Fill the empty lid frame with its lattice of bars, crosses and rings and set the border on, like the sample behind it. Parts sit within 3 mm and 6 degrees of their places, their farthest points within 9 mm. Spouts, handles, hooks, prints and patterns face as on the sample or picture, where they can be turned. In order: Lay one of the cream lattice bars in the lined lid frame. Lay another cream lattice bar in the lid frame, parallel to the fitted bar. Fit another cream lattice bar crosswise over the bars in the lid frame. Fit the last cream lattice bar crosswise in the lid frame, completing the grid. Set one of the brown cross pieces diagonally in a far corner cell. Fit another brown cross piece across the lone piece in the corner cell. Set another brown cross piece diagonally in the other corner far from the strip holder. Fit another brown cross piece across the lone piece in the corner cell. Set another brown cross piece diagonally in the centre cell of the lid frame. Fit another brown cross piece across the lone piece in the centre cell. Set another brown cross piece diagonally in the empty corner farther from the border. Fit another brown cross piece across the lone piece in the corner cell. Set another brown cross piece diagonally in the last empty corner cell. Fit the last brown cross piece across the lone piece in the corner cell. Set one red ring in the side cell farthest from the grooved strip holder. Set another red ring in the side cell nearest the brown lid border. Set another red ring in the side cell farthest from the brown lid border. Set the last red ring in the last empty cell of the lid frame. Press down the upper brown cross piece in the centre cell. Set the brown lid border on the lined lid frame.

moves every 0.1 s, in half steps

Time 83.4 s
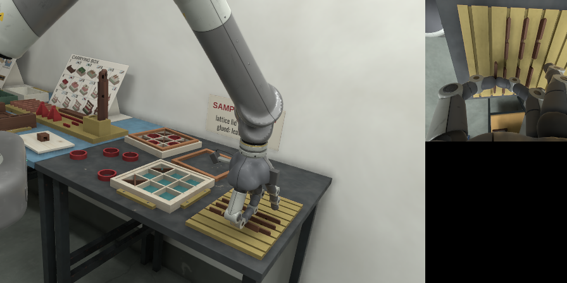C518 R530598421506599508557490581000t500487658i530604672m500508660r470603672e463459390

R446472567498520502500
R434484584498524502500t500503499i500501499m500496498r500501499
R427496589498526502500
R426500593498526502500
R424500592496526503500i500501500r500501500
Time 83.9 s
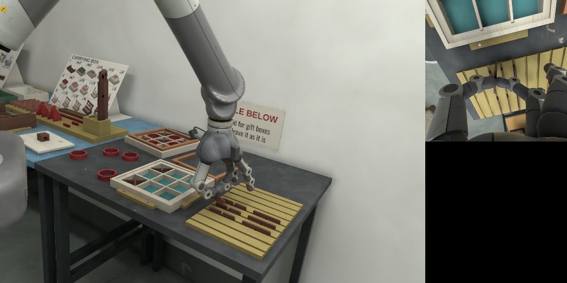C518 R511596444505600505575493566000t500487658i530604671m500508660r470604671e450455403

R424500592498526502500
R424500592498526502500
R425500589498526502500
R426500591498526502500
R426500591500528502500
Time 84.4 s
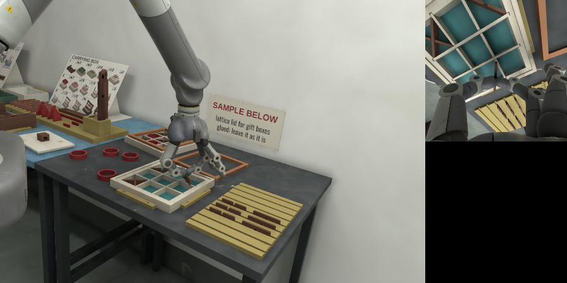C518 R490595469504600502589495545000t500487658i530605671m500508660r470605671e438456418

R426500591500528502500
R434500582500524502500
R442502570500520502500
R457506553500516502500
R469512538500510500500
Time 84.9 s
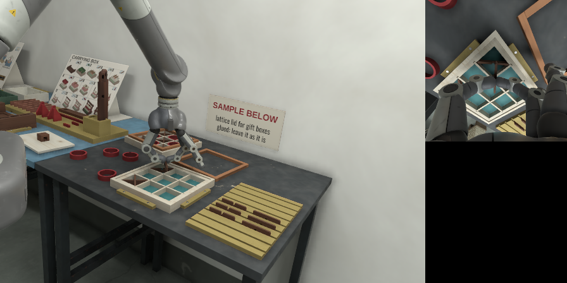C518 R474596488504600501597496526000t500487658i530605671m500508660r470605671e429459429

R482514522500506500500
R490510512
R497506505
hold
hold
